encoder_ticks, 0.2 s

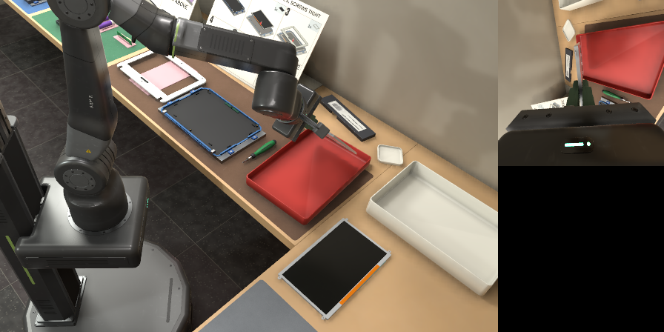R joints 4 17 83 41 55 23, 581 30 215, 48 50 -72, -50 -51 -70, 5. Torso joints 348. Base. Camera 370 -765 900, 7 69 -72, 100 -4 5
2099,2247,2996,2512,2676,2312,5,348,0,0,2048

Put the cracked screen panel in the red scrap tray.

2085,2264,3001,2522,2645,2310,0,348,0,0,2048
